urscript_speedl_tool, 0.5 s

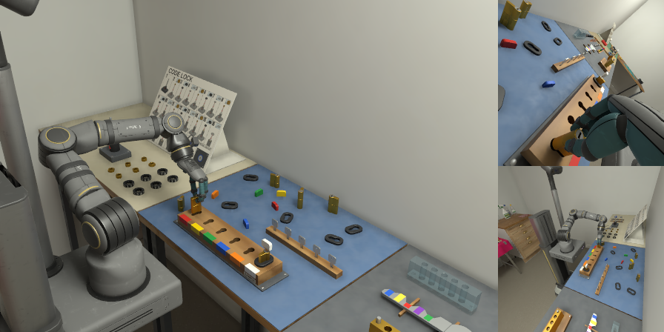R -141 736 1205, -2 100 -5, 67 -2 -74, 10, tips 13 27 105, 18 50 106, 3 49 105. Base. Camera 823, 0 47 88, 100 -1 0

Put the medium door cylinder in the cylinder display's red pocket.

speedl(in_tool([0.000, -0.001, 0.010, -0.04, -0.05, 0.02]), a=5)
rq_move(255)
set_thumb([0.000, 0.000, 0.000])
set_index([0.000, 0.000, 0.000])
set_middle([0.000, 0.000, 0.000])
set_base([0.000, 0.000, 0.000])
